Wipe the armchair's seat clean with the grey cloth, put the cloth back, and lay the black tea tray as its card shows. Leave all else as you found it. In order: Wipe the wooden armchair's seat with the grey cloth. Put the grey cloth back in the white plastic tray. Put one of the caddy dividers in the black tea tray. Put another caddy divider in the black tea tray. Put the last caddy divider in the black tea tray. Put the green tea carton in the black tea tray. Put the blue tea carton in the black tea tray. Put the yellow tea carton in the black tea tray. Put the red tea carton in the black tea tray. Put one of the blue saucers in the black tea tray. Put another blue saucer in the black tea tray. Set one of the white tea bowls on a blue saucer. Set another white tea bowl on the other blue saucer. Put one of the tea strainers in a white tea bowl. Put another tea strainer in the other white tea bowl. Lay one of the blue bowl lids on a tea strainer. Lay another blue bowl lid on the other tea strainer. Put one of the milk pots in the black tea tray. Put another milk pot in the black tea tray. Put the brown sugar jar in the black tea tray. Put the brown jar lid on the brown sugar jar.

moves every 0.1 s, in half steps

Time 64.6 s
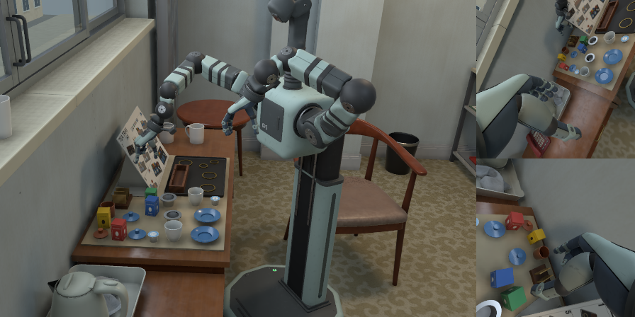C525 R420705672505600503411506454045t513500604i513577607m505537562r491534555e463627740 L510638587516598494591482463070t513502605i517419605m503419605r489419602e581596547

R441584526499534506500t502538494i502467497
R441584526499534506500t500490499i500513497m500500501r500500501
R441584526499532506500i499521497
R439582524499530506500t498481503i498517499
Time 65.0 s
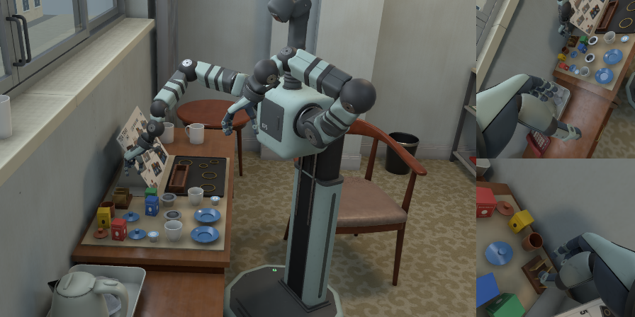C525 R405725678503600501402503480029t513513605i513573607m505536561r491534555e457634731 L510638587516598494591482463070t513502605i517419605m503419605r489419602e581596547

R439582524499526506500t499508500i499486498
R443578522499524506500t500511499i500485499e478556450
R452564518499518503500t500505499i500494499e485552457
R465544512499512503500t500495499i500505499
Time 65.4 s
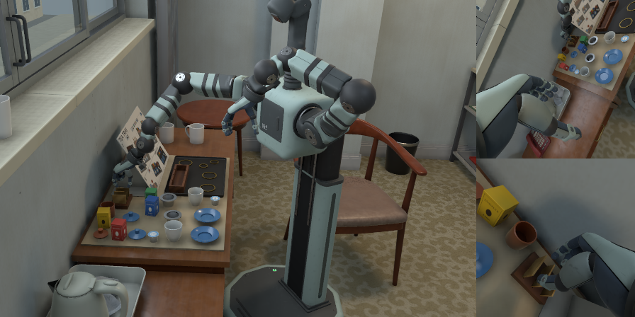C525 R393742683501600500400501498021t513516604i513563605m505536562r491534556e453644721 L509638587516598494591482463070t513502605i517419605m503419605r489419602e581596547

R480522506499506503500t500490500i500510500
Rt500489500i500511500
Rt500488500i500511500
Rt500492500
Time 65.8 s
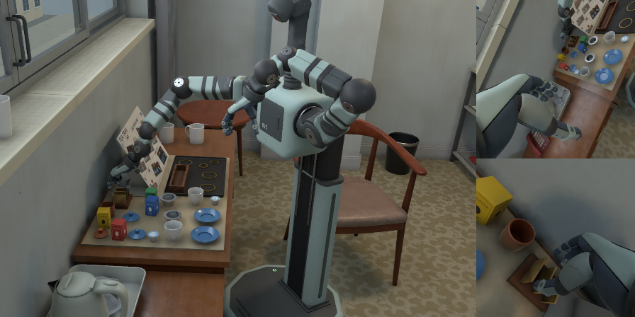C525 R390745683500600500400500500039t512504604i512575605m505537562r491534556e452647718 L510638587516598494591482463070t513502605i517419605m503419605r489419602e581596547

hold
hold
hold
R504496502
hold
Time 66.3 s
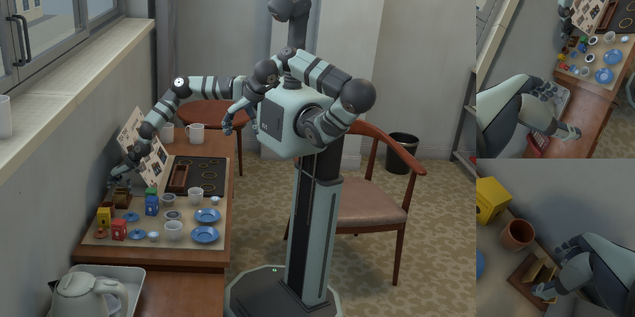C525 R391744683500600500400500500046t512500604i512579605m505537562r491534556e452647719 L510638587516598494591482463070t513502605i517419605m503419605r489419602e581596547

hold
hold
R497518499500502500500
R493538500500504500500
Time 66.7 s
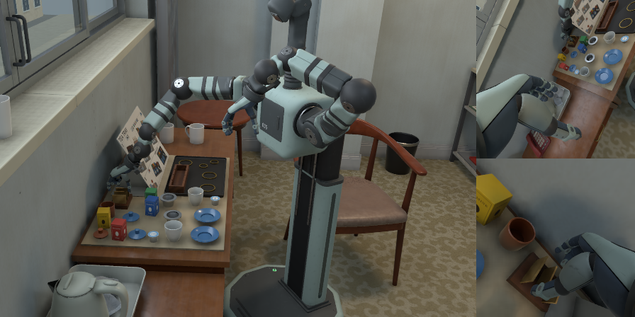C525 R390746683500600500400500501046t512500604i512579605m505537562r491534556e452648718 L510638587516598494591482463070t513502605i517419605m503419605r489419602e581596547

R496546500
R499540498
R503524501
hold
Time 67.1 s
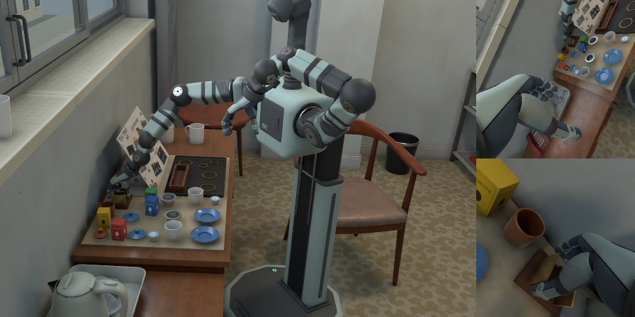C525 R390754683500600500400500502046t512500604i512579605m505537562r491534556e452654714 L509638587516598494591482463070t513502605i517419605m503419605r489419602e581596547

hold
hold
Rt500502500i500497500
Rt500505500i500494500
Rt500508500i500491500
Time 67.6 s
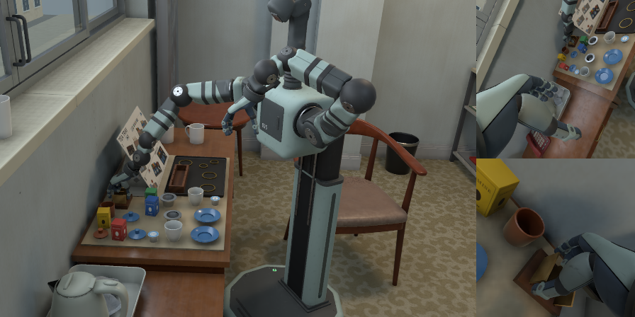C525 R390754683500600500400500502043t512501604i512576605m505537562r491534556e452654714 L510638587516598494591482463070t513502605i517419605m503419605r489419602e581596547

R502498499t500510500i500494500
Rt500504500i500494500
Rt500501500i500496500
Rt501506500i501490500m500500499r500500498
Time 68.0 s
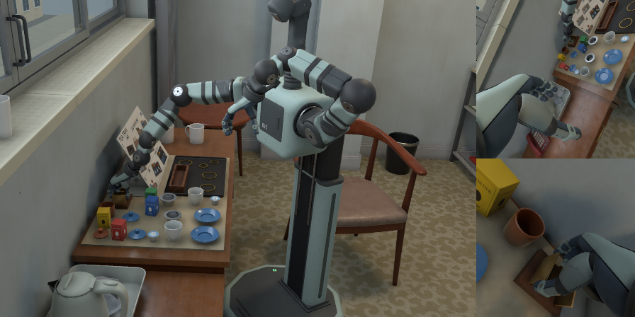C525 R390754683500600500400500502036t512505604i512571605m505537562r491534556e452654714 L510638587516598494591482463070t513502605i517419605m503419605r489419602e581596547

Rt501514500i502485499m500500497
R503496501t501516499i502484498r500500497
R501484502t500518498i501484498m500500497
R501470502m500500497r500500498
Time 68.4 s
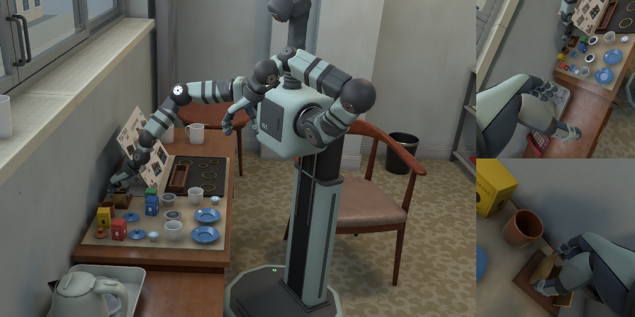C525 R389752683500600500400500502034t513506605i513569605m505537559r491534553e452653714 L510638587516598494591482463070t513502605i517419605m503419605r489419602e581596547

R503458501r500500498
R506452501t501517499m501500497r500500498
R525444506
R547440515501500497500m500500498r500500498
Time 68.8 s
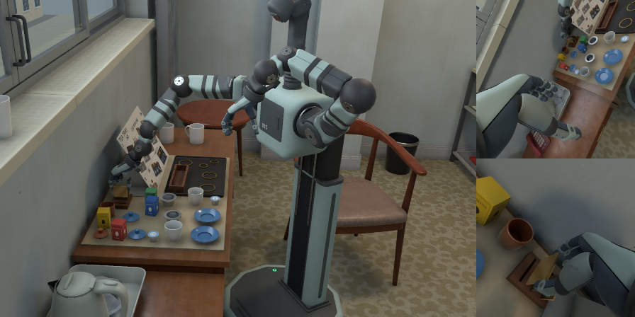C525 R393742684500600500400500502034t512506605i512569605m506537556r491534551e452646719 L509638587516598494591482463070t513502605i517419605m503419605r489419602e581596547

R568448526500500496500m500500498r500501498e525464569
R582460536500502496500e532476577
R589474543498500494500e537484578
R589482548500500493500m500501499r500501498e546494577
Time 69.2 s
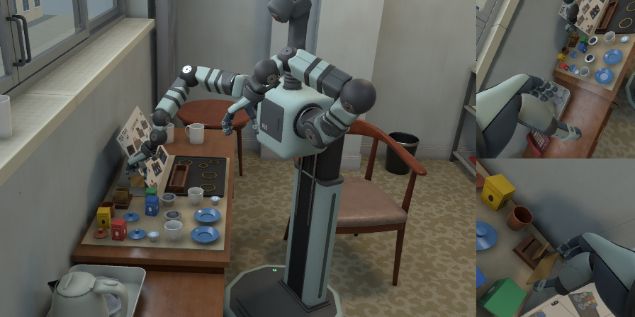C525 R407735691503600500400503502034t512506605i512569605m505537554r491535549e459639735 L510638587516598494591482463070t513502605i517419605m503419605r489419602e581596547

R586494554500500493500e552506578
R584500558500500493500e561510575
R581508565
R576512568500500496500
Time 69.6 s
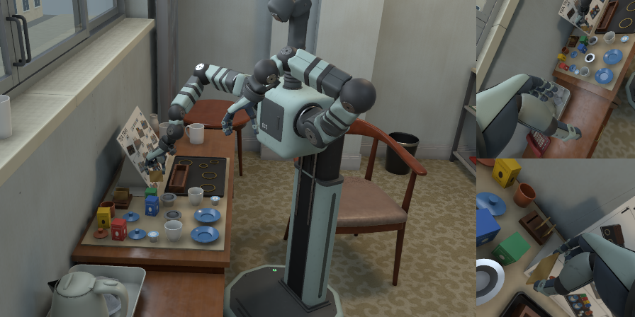C525 R426735705507600500400507502035t512506605i512569605m505538553r491536547e472641752 L510638587516598494591482463070t513502605i517419605m503419605r489419602e581596547

R573520570498500494500
R568522571498500494500
R561524570500500496500
R554526567500500496500
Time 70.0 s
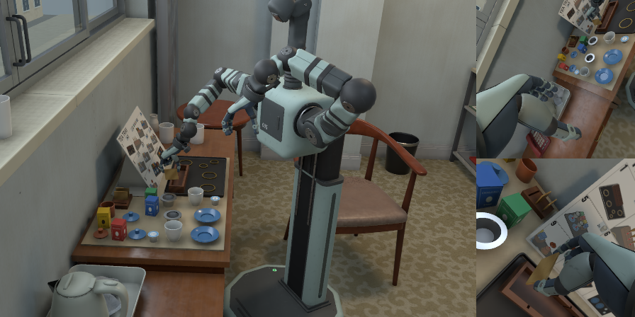C525 R439740720511599499401511502035t512506605i512569605m505538553r491536547e492648766 L510638587516598494591482463070t513502605i517419605m503419605r489419602e581596547

R544522555
R530516540
R514508519502500499500
R504502507
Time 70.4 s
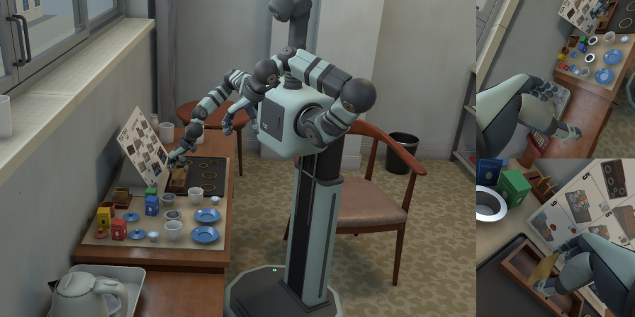C525 R444743727512599500401512502035t512506605i512569605m505538553r491536547e503651770 L510638587516598494591482463070t513502605i517419605m503419605r489419602e581596547

hold
hold
R498498504
R494500506
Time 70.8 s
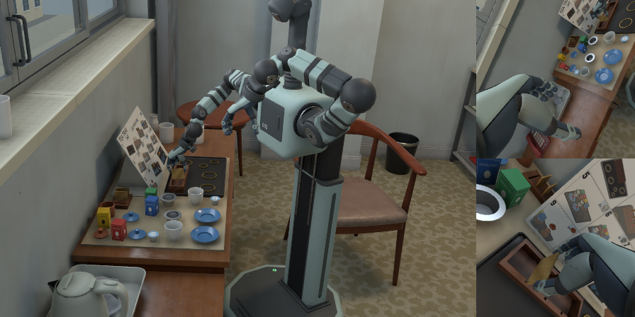C525 R444743728512599500401512502035t512506605i512569605m505538553r491536547e503651770 L510638587516598494591482463070t513502605i517419605m503419605r489419602e581596547

R493500504
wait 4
R503498501
hold
R504498500
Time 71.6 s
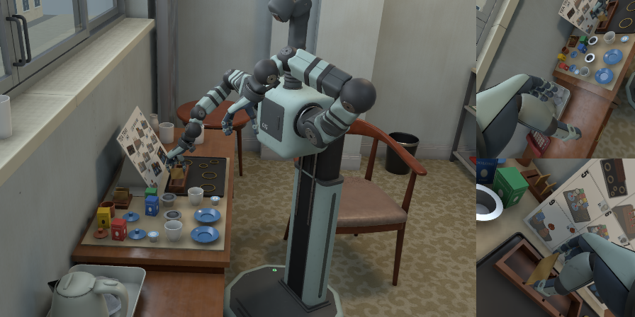C525 R443743729512599500401512502035t512506605i512569605m505538553r491536547e503651769 L510638587516598494591482463070t513502605i517419605m503419605r489419602e581596547

hold
R502500499
R502502499
R502504499
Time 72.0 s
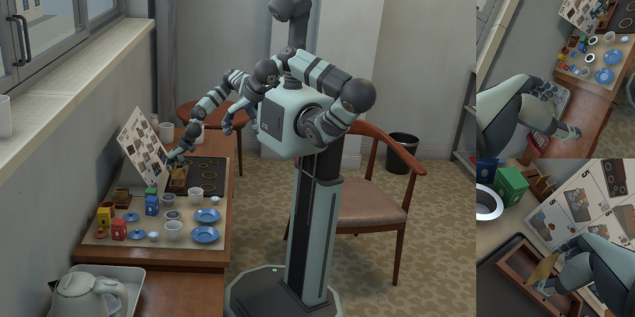C525 R443744728512599500401512502035t512506605i512569605m505538553r491536547e502651769 L510638587516598494591482463070t513502605i517419605m503419605r489419602e581596547

R500504500
R500506500
R500504500
hold
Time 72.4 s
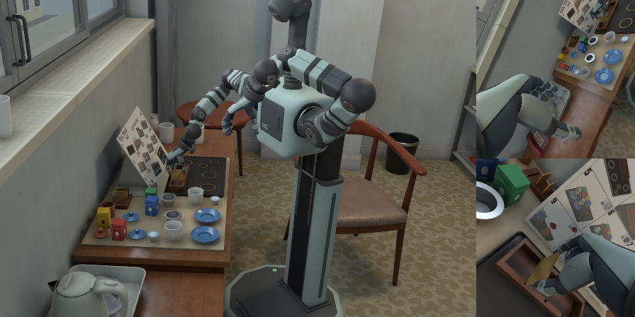C525 R443745728512599500401512502035t512506605i512569605m505538553r491536547e501651769 L510638587516598494591482463070t513502605i517419605m503419605r489419602e581596547

hold
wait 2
R500500500
R500502500
R502502499
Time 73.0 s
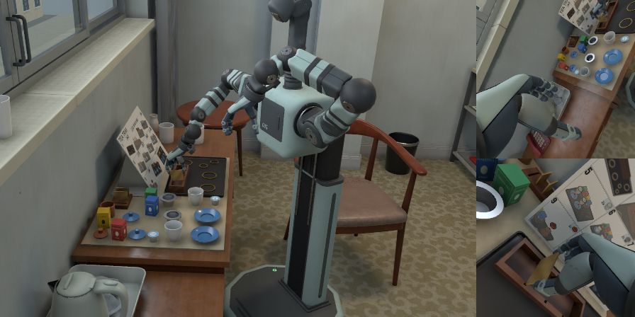C525 R442745729512599500401512502035t512506605i512569605m505538553r491536547e501651769 L510638587516598494591482463070t513502605i517419605m503419605r489419602e581596547

R502504499
R502506499
R500506500t502517498m500500499r500501500
R500506500
